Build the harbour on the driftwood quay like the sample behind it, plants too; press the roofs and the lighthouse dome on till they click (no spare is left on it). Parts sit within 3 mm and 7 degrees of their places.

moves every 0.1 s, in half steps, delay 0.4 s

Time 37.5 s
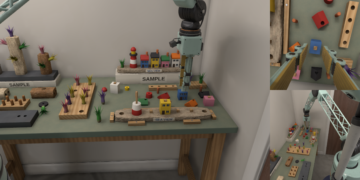C528 R560617488500600500497500600046e493455429

R501538502
R500536500
R500524500
R500516500
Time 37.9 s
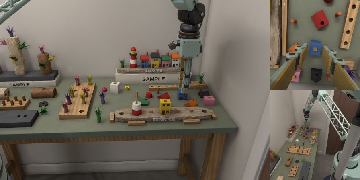C528 R560620488500600501498499600046e493456430

hold
R500502500
hold
hold
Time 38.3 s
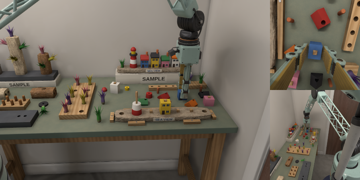C528 R560627488500600501498499600046e495460431

R500500500500500500460
R500500500500500500460
R500500500500500500460
hold
R500500500500500500463
hold
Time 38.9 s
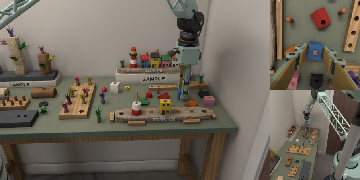C528 R560627488500600501498499600046e496461432

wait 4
R500492500
R499480498
R490464490
R478450478
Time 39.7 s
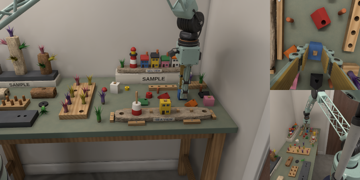C528 R560627488500600501498499600034e496461432

R462432464
R448418451
R435420438497498504500
R428430428
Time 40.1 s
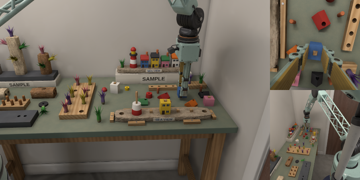C528 R558621486501600501498499600034e492454429

R423450424
R423464424
R423484424
R424496426
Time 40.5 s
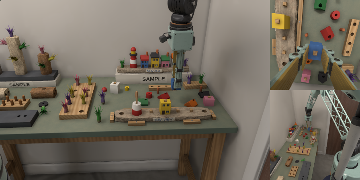C528 R547606475502600502497498600034e484439421

R432514435496498505500
R444526444
R460544461
R474554473
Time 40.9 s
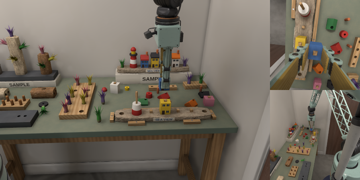C528 R528599457502600502497498600034e472421409

R487556489
R495550496
R500534500
R500522500
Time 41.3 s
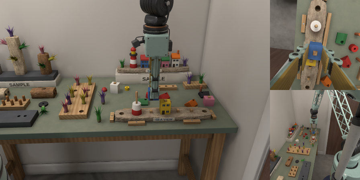C528 R519606448501600501497499600034e471420407

R500508500
R500502500
hold
hold
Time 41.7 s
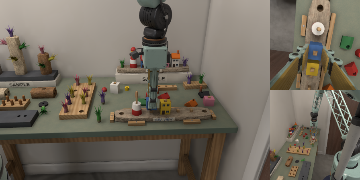C528 R518616447499600500497500600034e476426411

R500502500
R500504500
R500510500
R500514500
R500516500
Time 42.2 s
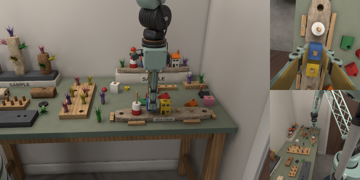C528 R518616447500600501497499600034e477427412

R500516500
R500512500
R500506500
hold
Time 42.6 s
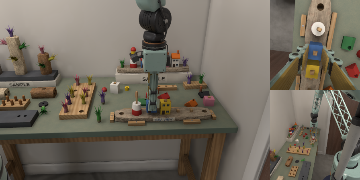C528 R518619447500600500497500600034e478428413

hold
R500500500500500500511
hold
hold
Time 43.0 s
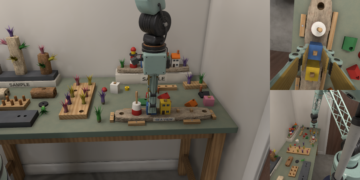C528 R518621447500600501497499600034e479430414

hold
hold
hold
hold
hold
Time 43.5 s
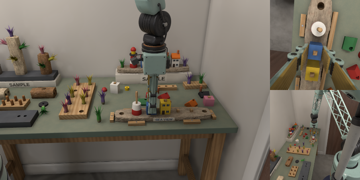C528 R518621447500600501497499600046e479430414

R500492500
R500482500
R500464500
R501450502
R500446504
R500452512498498501500
R500468530498492501500
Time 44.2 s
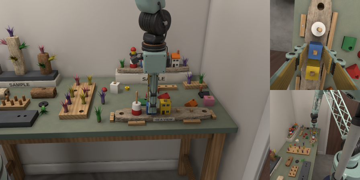C528 R518618447500600501497499600046e477427412

R501480550498488501500
R503494574500484500500
R503504592500480500500
R503516604500478500500
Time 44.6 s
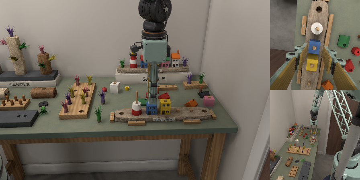C528 R518608448500600501496499600046e472422409

R502530606502478499500
R502546602502478499500
R503558592504480500500
R503562574504484500500
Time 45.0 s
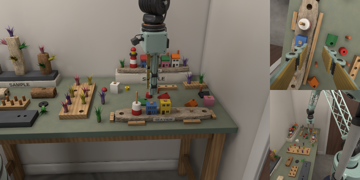C528 R519606466500600499482501598046e470427420

R502552552504488500500
R500538530
R501524511505498497500
hold
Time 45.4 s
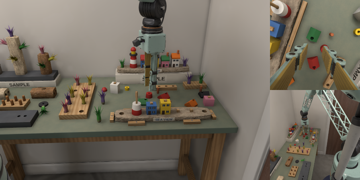C528 R519615485499600498468502595046e471437432

R499502498
hold
hold
R501502502
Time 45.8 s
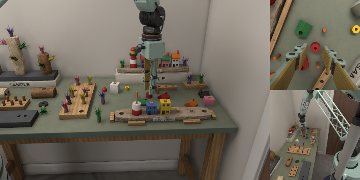C528 R519624493500600499463501593046e473445439

R502506503
R501514502
R500518500
R500520500
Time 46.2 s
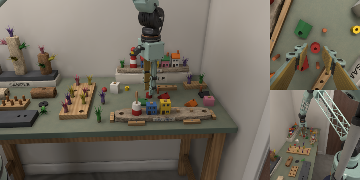C528 R519624492500600500463500593046e473445438

R500520500
R500516500
R500510500
hold
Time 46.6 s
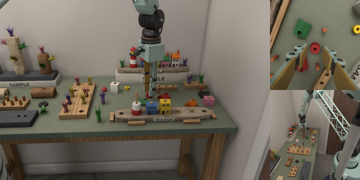C528 R519626493500600500463500593046e474446439

hold
hold
R500500500501500502460
R500500500501500502460
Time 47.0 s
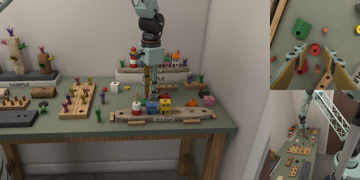C528 R519630493500600500463500593046e475449441

R500500500500500500460
hold
R500500500500500500464
hold
hold
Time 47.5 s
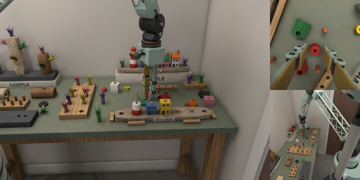C528 R519630493499600500463499593042e475449440

hold
R500492500
R499482498
R497462490
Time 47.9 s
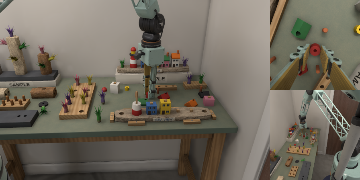C528 R519630493500600500463499593032e475449440

R494448481500502500500
R486430459500504500500
R478418441498506501500
R471412420498508501500
R466412407497510502500
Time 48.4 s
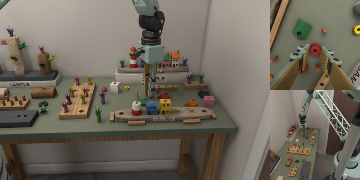C528 R519626492500600501463499593032e474445439

R464420399495512503500
R463430397495512503500
R464450403496510505500
R466468411496508505500
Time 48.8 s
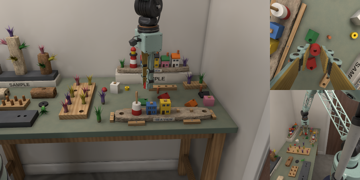C528 R515609480501600502467498594032e467429426

R475496431493508504500
R482516451
R492524473
R496520489498502501500
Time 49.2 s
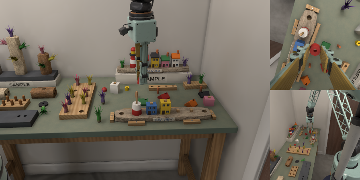C528 R507594458502600503475498597032e458413408

hold
R499504498
hold
hold
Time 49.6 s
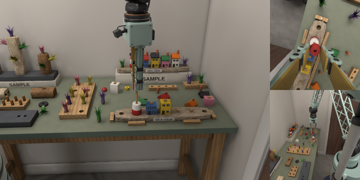C528 R503595447500600501479500598032e458410403

R501502502
R501506502
R501510502
R500512500
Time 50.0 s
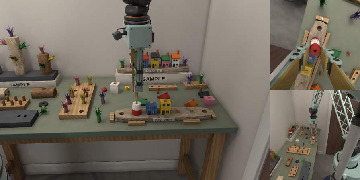C528 R503596446500600500480500598032e458411404

R500510500
R500508500
hold
hold
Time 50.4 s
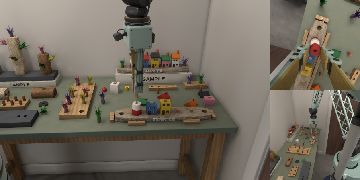C528 R503597447500600500480500598032e459412405

hold
R500506500
R500514500
R500526500
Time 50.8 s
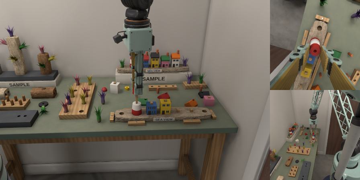C528 R503599446500600500480500598032e460412406

R500536500
R500544500
R500542500
R500530500
R500518500
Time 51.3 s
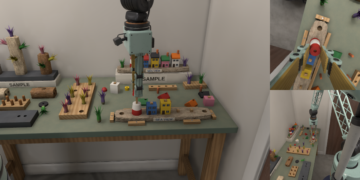C528 R503603446500600500480500598032e463415408

hold
hold
R500502500498500501513
hold
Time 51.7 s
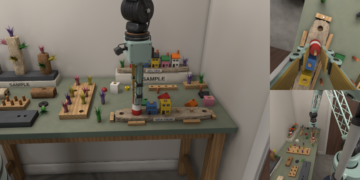C528 R503611447500600500480500598032e466419412

hold
hold
hold
hold
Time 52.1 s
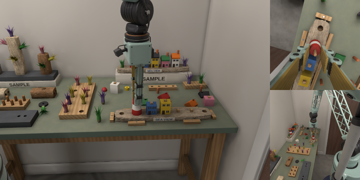C528 R503611447500600500480500598032e467420412

R500492500500500500503
R500482500
R500466500
R499450503
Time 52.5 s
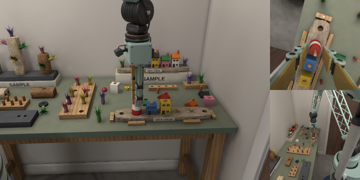C528 R503611447500600500480500598045e467420412

R494436510500502500500
R489430525500506500500
R480438543500510500500
R474452560498514501500
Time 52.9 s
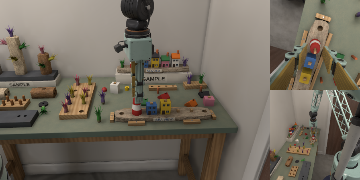C528 R503604447500600500480500598048e463416409

R466472579498518501500
R458490590501522502500
R455510596501522502500
R456528598501522502500
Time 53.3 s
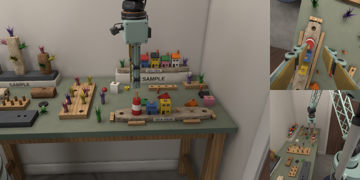C528 R500592453501600500485500599048e455410406

R454550599503524501500
R456562598503524501500
R455572596504522500500
R458574592505522502500
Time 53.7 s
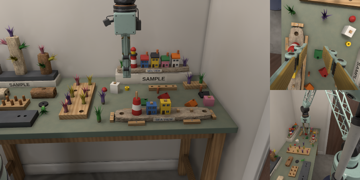C528 R491591472501600499501501600048e448411414

R462566579505520502500
R472554564505516502500
R479538544504510500500
R488524527504506500500
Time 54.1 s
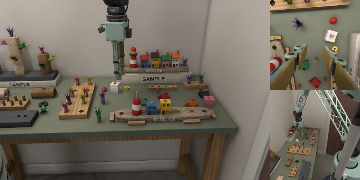C528 R480606496501600498521502598048e445426437

hold
R499502503
hold
hold
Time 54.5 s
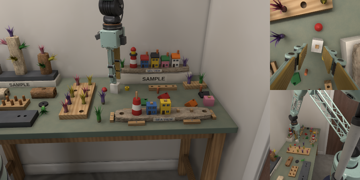C528 R475615506501600498529501596048e444434447

R500506500
R501512502501498502500
R501524502
R500534500
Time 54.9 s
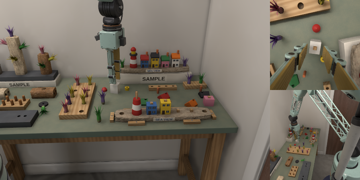C528 R475615506500600500529500596048e444434447

R499538498
R500536500
R500526500
R500518500
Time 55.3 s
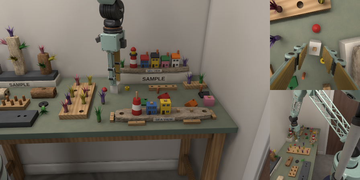C528 R475620507499600500529500596048e446437449

hold
hold
hold
R500500500502500499460
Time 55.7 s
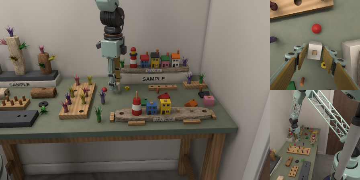C528 R475626507499600500529500596048e447440451

R500500500502500499460
R500500500500500500460
R500500500500500500464
hold
hold
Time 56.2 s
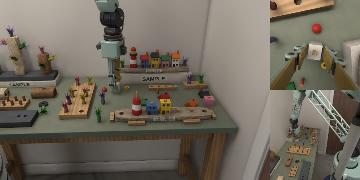C528 R475626507500600501529500596047e447441452

hold
hold
R500492500
R503480498500504500500
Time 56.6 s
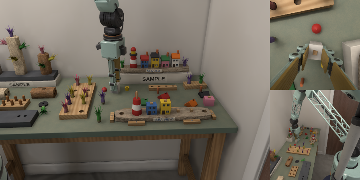C528 R475626507500600501529499596034e447440452

R513462490498512501500
R525450484498524501500
R543448471498540501500
R560458460500554500500
R573476450500566500500
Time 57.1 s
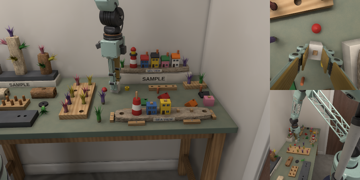C528 R475624506500600501530499595034e447439450

R579488444500574500500
R582498442498578501500
R585502443497578499500
R585502443496578497500
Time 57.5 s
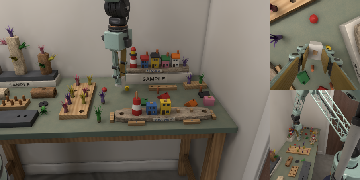C528 R484614501500600501555499583034e450432442

R583500444498576497500
R583500444498576497500
R582500442499578498500
R583500444499578498500
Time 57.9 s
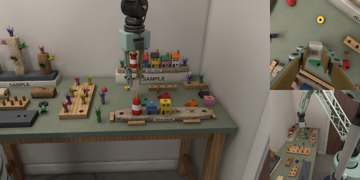C528 R502612489499600502592501539034e462431433

R583498444498578497500
R583500444496578497500
R583500444499576498500
R582500442499576498500
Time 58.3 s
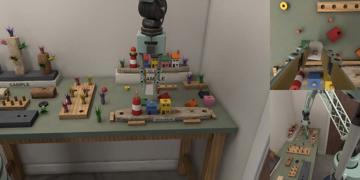C528 R522613475499600502597501474034e475433423

R582500442498578497500
R580502446498574497500
R574500452498568497500
R558502461498554497500
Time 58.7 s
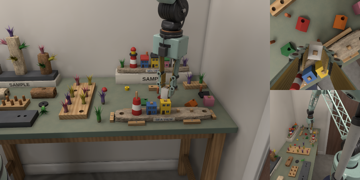C528 R538612464499600501571501430034e483435417

R542506472498538497500
R523512485499522498500
R509514495499508498500
R502510499499502498500
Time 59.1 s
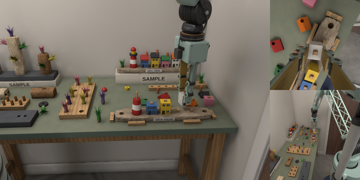C528 R556612453500600501523501403034e492438409

hold
hold
hold
R497502504
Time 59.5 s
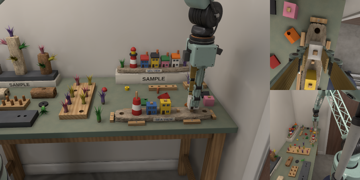C528 R562615449500600500504500400034e497441407

R495506503
R497512502
R500516500
R500518500
